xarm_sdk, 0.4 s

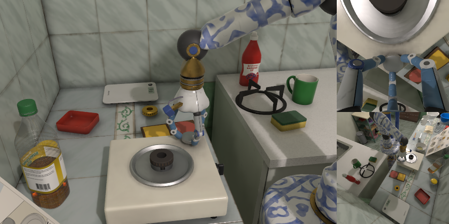R 411 198 79, 0 1 -100, 97 -26 0, 41, tips 0 -28 145, 25 14 146, -26 14 146. Camera -135 630 552, 72 -48 -50, -56 -83 -1
arm.set_servo_cartesian([410.6, 197.8, 79.1, -179.8, -0.3, 75.2])
arm.set_gripper_position(248)
arm.move_thumb(0.0, -27.9, 145.3)
arm.move_index(25.4, 13.7, 145.8)
arm.move_middle(-25.9, 13.9, 146.0)

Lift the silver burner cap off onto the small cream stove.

arm.set_servo_cartesian([410.8, 198.1, 78.6, -179.8, -0.2, 75.2])
arm.set_gripper_position(288)
arm.move_thumb(0.0, -31.8, 145.7)
arm.move_index(28.8, 15.4, 146.1)
arm.move_middle(-29.3, 15.6, 146.4)
